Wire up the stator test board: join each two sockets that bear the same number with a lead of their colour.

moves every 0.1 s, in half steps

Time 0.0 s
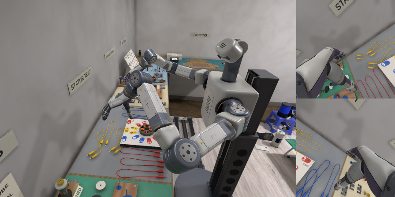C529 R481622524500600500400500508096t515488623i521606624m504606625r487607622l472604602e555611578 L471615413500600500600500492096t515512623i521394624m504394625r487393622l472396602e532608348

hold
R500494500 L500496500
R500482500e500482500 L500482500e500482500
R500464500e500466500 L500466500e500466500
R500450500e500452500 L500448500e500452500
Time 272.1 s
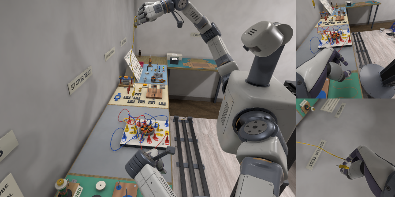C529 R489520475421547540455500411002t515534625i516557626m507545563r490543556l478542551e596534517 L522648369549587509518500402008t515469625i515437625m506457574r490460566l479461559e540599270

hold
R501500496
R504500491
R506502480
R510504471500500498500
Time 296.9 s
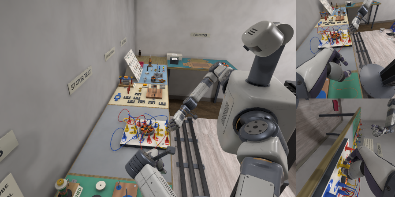C529 R539676466426567506492500400000t514537623i516558625m506544572r490540564l479539558e626596532 L522648369549587509518500402008t515469625i515437625m506457574r490460566l479461559e540599270

R502526508501500496500m500500497r500500497
Rm500500497r500500497l501500497
R501506506502502500500i508463478m500500497
R500498502500502502500t508534482m500500497r500500497
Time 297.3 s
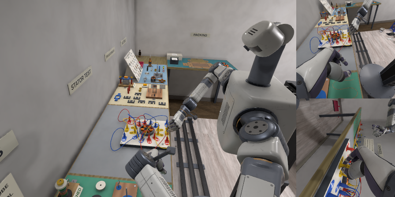C529 R539676466426567506492501400000t513538623i516559625m506544569r490540561l479539555e626597532 L522648369549587509518500402008t515469625i515437625m506457574r490460566l479461559e540599270

R500492500m500500497r500501497l500500498
R500490498500500502500
R500498502t506535481m500500497r500501498l500501498
R501504504502500500500t503526488i505472486m500500498
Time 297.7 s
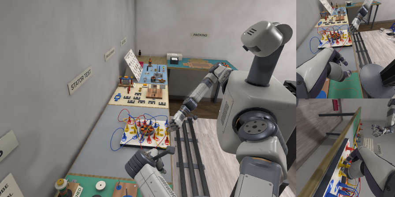C529 R539676466425566506492500400000t515537623i516558625m506544565r490540558l479540552e627597532 L521648369549587509518500402008t515469625i515437625m506457574r490460566l479461559e540599270

R502498502500500500500t500508497i501491497m500500501r500500501l500500501
R502492498t500499500i500501500
R504492497t500496500i499503500
Rt500496500i500504500
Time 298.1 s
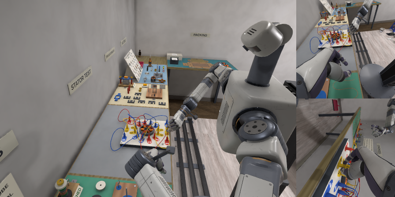C529 R539675466425566507492500400003t516535624i516560626m506544567r490540559l479539554e627597532 L521648369549587509518500402008t515469625i515437625m506457574r490460566l479461559e540599270

hold
Ri500502500
Rt500498501m500500502r500500502l500500502
Ri499500500m500501503l501499503
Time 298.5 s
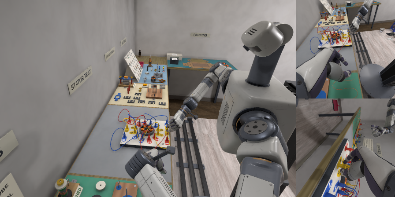C529 R539675466425566507492500400007t515531624i516563626m506544568r490540560l479539555e627597532 L521648369549587509518500402008t515469625i515437625m506457574r490460566l479461559e540599270

R502498500m500501504
R514488497m500500502r500500502l500500502
R526478497m500500502r500500502l500500502
R526472497500500498500m500500502
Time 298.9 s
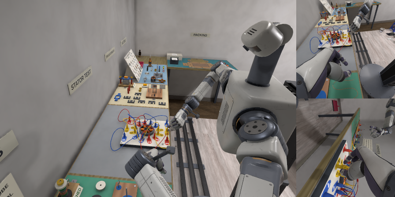C529 R542672466425566507492500400008t515531625i515563626m506545571r490540563l479539557e629595532 L522648369549587509518500402008t515469625i515437625m506457574r490460566l479461559e540599270

R518470500499500494500r500500502l500500502
R512468499498502490500m500500502r500500502
R510468500498502488500
R512470499499502488500m500499501r500500502
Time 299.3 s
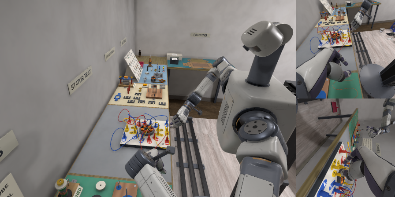C529 R545666466429570507490500401008t515531625i515563626m507545573r491540565l479539559e631588533 L521648369549587509518500402008t515469625i515437625m506457574r490460566l479461559e540599270

R511470502499502488500m500499501
R503466505497502484500
R496460509496502482500
R490456510496502482500
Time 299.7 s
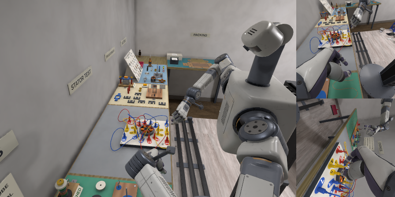C529 R546661467436576507488500401008t515531625i515563626m507544574r491540566l479539559e633582532 L522648369549587509518500402008t515469625i515437625m506457574r490460566l479461559e540599270

R488456513496504482500
R489458515496504482500
R490452512495506478500t500495500i500505500
R495426507495508468500t500485500i500514500
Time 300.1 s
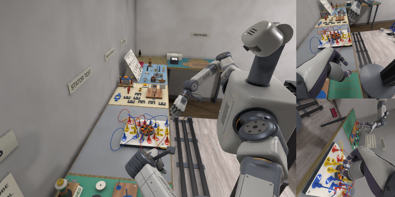C529 R544651469448585507485499401011t515528625i515565626m507544574r491540566l479539559e634579532 L522648369549587509518500402008t515469625i515437625m506457574r490460566l479461559e540599270

R502400498493510457500t500486500
R523396481493508457500
R539416469494508462500
R534452476497504476500
